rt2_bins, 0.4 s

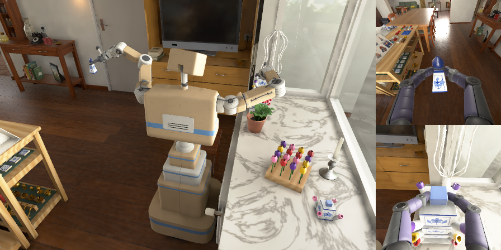R 641 -452 317, 90 0 -44, 0 -100 0, 28, tips 0 -22 145, 0 22 146. L 318 824 432, -2 90 -43, 100 3 0, 16, tips 0 17 145, 0 -15 146. Base. Camera -1258 -411 1110, 79 24 -56, 28 -96 -2

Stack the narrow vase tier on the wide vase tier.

0 128 128 120 128 128 128 229 128 128 128 128 128 128 128 128 128 128 128 128 254 128 128 128 128 128 128 128 128 128
